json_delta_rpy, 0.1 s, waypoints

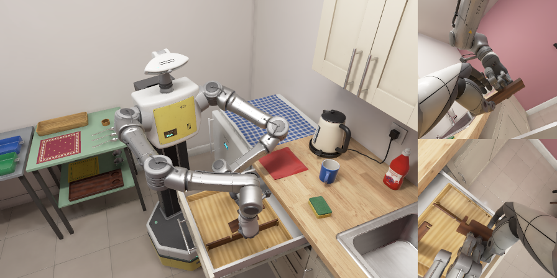R 683 0 995, -72 11 -68, 68 -11 -73, 21, tips 15 24 122, 17 75 123, 7 48 68, -11 46 60. L 659 32 1017, 78 -4 -63, -63 5 -78, 26, tips 15 -30 134, 26 -73 135, 7 -72 135, -11 -43 71. Base. Camera 1227 -428 1955, -69 38 -61, 52 85 -6

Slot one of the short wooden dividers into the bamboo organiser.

{"right": {"position": {"x": 0.0, "y": 0.8, "z": 0.2}, "rotation": {"roll": -0.2, "pitch": -0.1, "yaw": 0.3}, "grip": 0.06, "thumb": {"thumb_x": 0.0, "thumb_y": 9.9, "thumb_z": -2.0}, "index": {"index_x": 1.1, "index_y": -8.2, "index_z": -1.6}, "middle": {"middle_x": 0.0, "middle_y": -0.2, "middle_z": -0.2}, "ring": {"ring_x": 0.1, "ring_y": -1.2, "ring_z": 1.1}}, "left": {"position": {"x": 13.4, "y": -1.1, "z": -10.0}, "rotation": {"roll": -0.1, "pitch": 0.1, "yaw": -0.2}, "grip": 0.20, "thumb": {"thumb_x": 1.0, "thumb_y": -2.9, "thumb_z": 0.0}, "index": {"index_x": 0.0, "index_y": 4.0, "index_z": 0.0}, "middle": {"middle_x": 0.0, "middle_y": 4.0, "middle_z": 0.0}, "ring": {"ring_x": 0.0, "ring_y": 0.2, "ring_z": -0.3}}, "base": {"forward": 0.2, "left": 0.1, "turn_left": -0.1}}
